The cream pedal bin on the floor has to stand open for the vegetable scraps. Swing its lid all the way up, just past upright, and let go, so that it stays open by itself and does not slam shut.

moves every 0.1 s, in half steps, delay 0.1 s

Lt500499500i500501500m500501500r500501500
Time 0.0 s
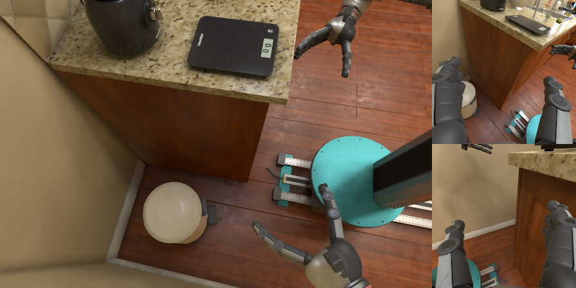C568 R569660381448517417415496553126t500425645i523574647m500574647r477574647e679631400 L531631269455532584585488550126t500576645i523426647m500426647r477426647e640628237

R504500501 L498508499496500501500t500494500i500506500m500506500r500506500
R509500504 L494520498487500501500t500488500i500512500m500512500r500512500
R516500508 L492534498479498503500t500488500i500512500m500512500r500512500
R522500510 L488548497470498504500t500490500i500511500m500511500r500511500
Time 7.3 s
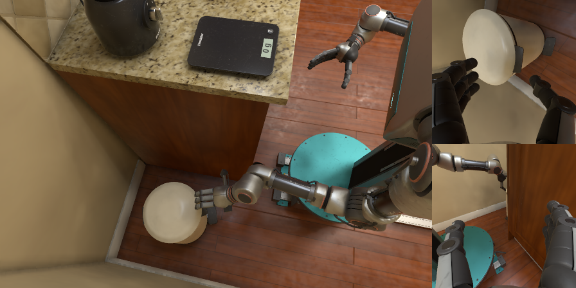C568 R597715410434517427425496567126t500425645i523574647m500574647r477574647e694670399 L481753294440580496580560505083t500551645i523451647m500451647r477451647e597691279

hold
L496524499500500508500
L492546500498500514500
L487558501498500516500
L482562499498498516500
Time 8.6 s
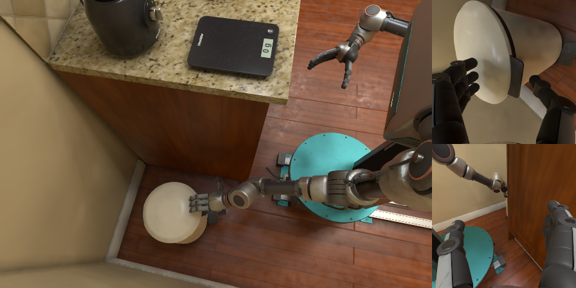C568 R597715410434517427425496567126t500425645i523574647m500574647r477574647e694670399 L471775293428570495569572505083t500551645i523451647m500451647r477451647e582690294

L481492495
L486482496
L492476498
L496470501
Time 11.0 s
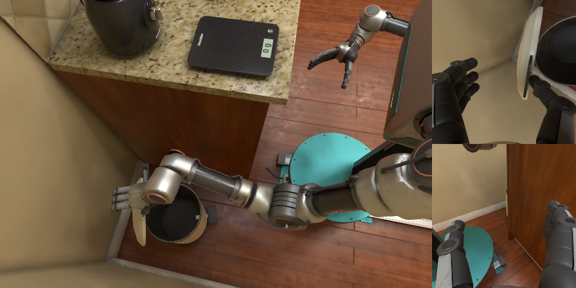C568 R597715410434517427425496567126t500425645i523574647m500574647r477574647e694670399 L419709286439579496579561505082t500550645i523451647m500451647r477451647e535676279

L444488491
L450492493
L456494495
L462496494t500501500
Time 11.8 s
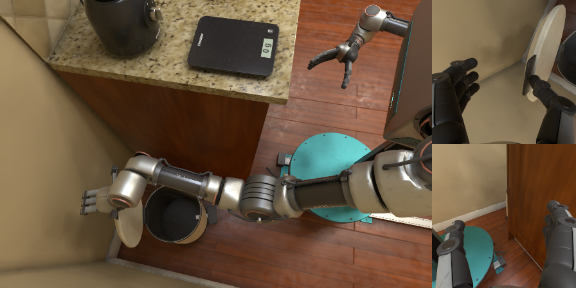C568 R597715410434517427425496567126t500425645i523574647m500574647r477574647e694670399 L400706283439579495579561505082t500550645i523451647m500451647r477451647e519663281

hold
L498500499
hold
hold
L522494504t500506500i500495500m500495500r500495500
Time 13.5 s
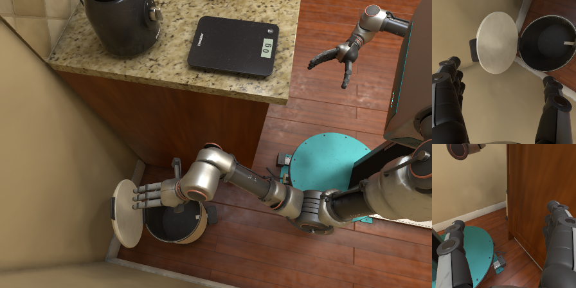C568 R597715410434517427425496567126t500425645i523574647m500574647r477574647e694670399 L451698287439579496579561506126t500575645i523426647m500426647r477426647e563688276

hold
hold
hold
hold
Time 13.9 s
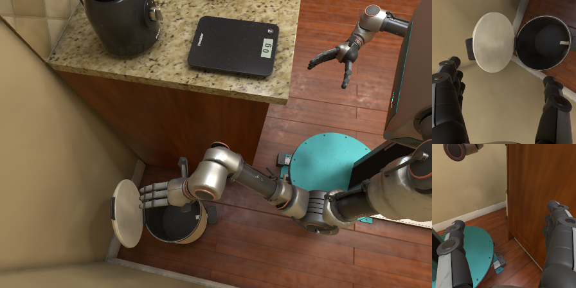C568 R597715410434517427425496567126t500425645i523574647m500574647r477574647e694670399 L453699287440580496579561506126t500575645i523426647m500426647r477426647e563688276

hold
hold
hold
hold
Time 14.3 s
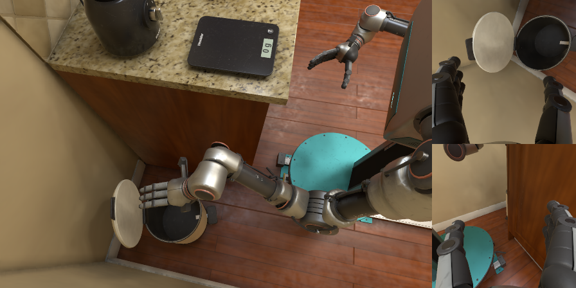C568 R597715410434517427425496567126t500425645i523574647m500574647r477574647e694670399 L453699287440580496579560506126t500575645i523426647m500426647r477426647e563688276

hold
hold
hold
hold
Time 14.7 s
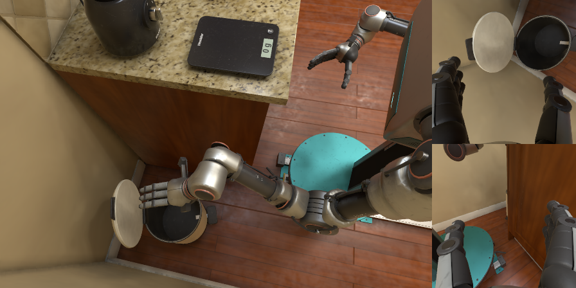C568 R597715410434517427425496567126t500425645i523574647m500574647r477574647e694670399 L453699287440580496579560506126t500575645i523426647m500426647r477426647e563688276

done
